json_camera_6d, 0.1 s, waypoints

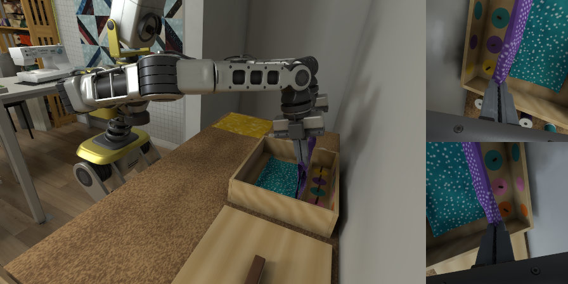R 228 48 583, 23 92 31, 86 -5 -50, 2. L 318 -26 744, 23 92 31, -86 5 50, 2. Base. Camera 1241, 5 -89 -44
{"right": {"position": [0.228, 0.048, 0.583], "rotation": [0.449, -0.378, 0.810, 0.864, -0.047, -0.501], "gripper": 0.002}, "left": {"position": [0.318, -0.026, 0.744], "rotation": [-0.452, 0.381, -0.807, -0.862, 0.046, 0.505], "gripper": 0.002}, "base": [0.000, 0.000, 0.000]}

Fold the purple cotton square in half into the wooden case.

{"right": {"position": [0.229, 0.049, 0.583], "rotation": [0.449, -0.375, 0.811, 0.866, -0.041, -0.498], "gripper": 0.002}, "left": {"position": [0.318, -0.024, 0.743], "rotation": [-0.452, 0.384, -0.805, -0.863, 0.041, 0.504], "gripper": 0.001}, "base": [0.000, 0.000, 0.000]}
